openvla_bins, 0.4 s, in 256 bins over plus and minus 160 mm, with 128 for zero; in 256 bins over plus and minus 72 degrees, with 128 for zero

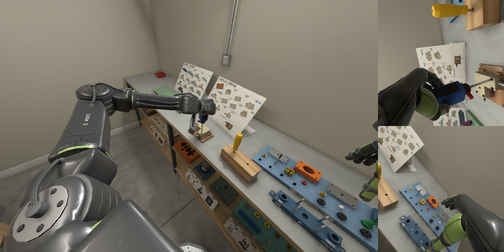R 409 116 303, 0 77 64, 58 -52 63, 96, tips 15 -12 123, 21 106 124, 4 106 125, -13 107 122, -28 104 102. L 84 -78 683, -9 -6 99, -100 1 -9, 36, tips 17 -21 124, 20 -73 126, 4 -71 126, -13 -70 122, -27 -69 109. Base. Head 36 40. Camera 598, 0 -77 -64

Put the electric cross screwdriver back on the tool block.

128 128 129 128 128 128 255 128 128 128 128 128 128 128 128 128 128 128 128 128 128 128 128 122 124 128 118 120 54 128 128 128 128 128 128 128 128 128 128 128 128 128 128 128 128 128 128 128 128
